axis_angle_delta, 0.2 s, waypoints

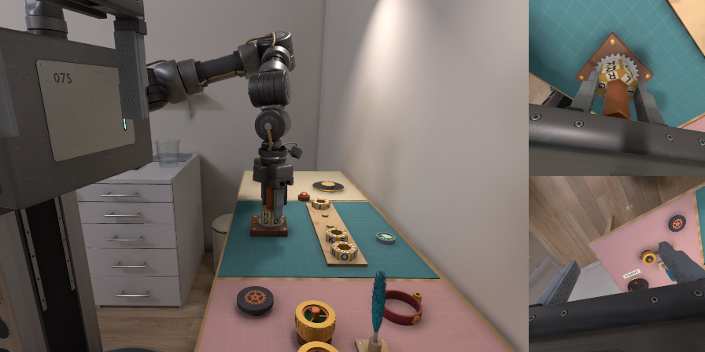R 420 -319 1125, 0 0 -100, 0 100 0, 110. L 453 178 858, -1 0 -100, 70 -72 -1, 47. Base. Camera 609 -506 1138, -24 93 -27, 97 25 1

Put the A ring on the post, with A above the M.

right position: 0.0 0.0 0.0
left position: 0.0 0.0 0.0; rotation: 0.18 -0.25 -0.95 0.4; gripper: 6.2
base: 0.0 0.0 0.0
